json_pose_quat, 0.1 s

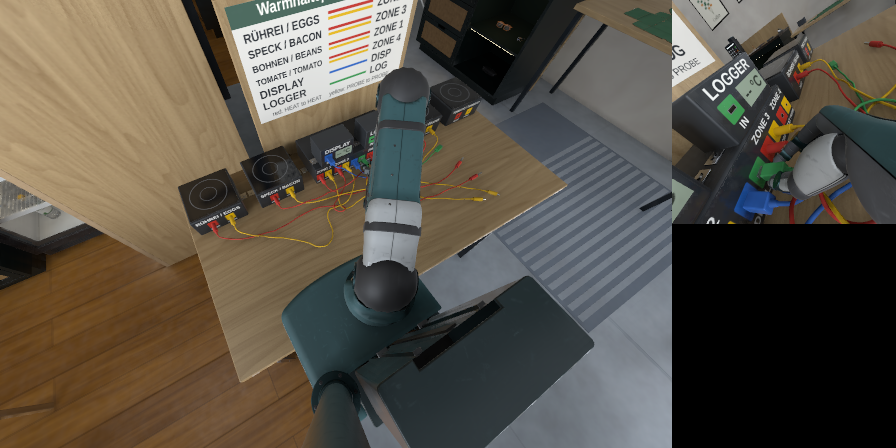R 494 -295 840, 95 2 -32, -3 -99 -16, 2, tips 9 35 124, 16 59 127, 6 45 62. Base. Head -31 62. Camera -6 139 1579, 40 -24 -88, -51 -86 0
{"arm": {"position": [0.494, -0.295, 0.840], "rotation": [0.056, -0.811, 0.057, -0.579], "gripper": 0.002, "thumb": [0.009, 0.035, 0.124], "index": [0.016, 0.059, 0.127], "middle": [0.006, 0.045, 0.062]}, "base": [0.000, 0.000, 0.000], "head": [-0.538, 1.082]}

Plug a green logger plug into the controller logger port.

{"arm": {"position": [0.498, -0.293, 0.839], "rotation": [0.056, -0.811, 0.055, -0.579], "gripper": 0.000, "thumb": [0.018, 0.068, 0.109], "index": [0.023, 0.023, 0.108]}, "head": [-0.536, 1.082]}
